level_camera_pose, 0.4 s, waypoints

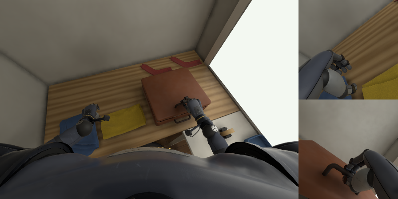R 211 622 296, -22 74 63, -25 -67 70, 0, tips 15 40 123, 24 52 124, 5 50 124, -10 42 56, -22 42 51. L -330 682 252, -6 98 19, 33 20 -92, 36, tips 15 -21 124, 21 -73 125, 4 -73 125, -13 -73 122, -28 -75 109. Base. Head 0 63. Camera 1589, 0 89 45, 100 0 0
R553656324478574563475433570000t500500500i500500500m500500500r500500500l500500500 L417670313494598519533520408036t500500500i500500500m500500500r500500500l500500500 B500500500 E500500

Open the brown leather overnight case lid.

R553652325479576562475435571000t502517493i497490496m500495497r500499501l501500500 Li500501500m500501500
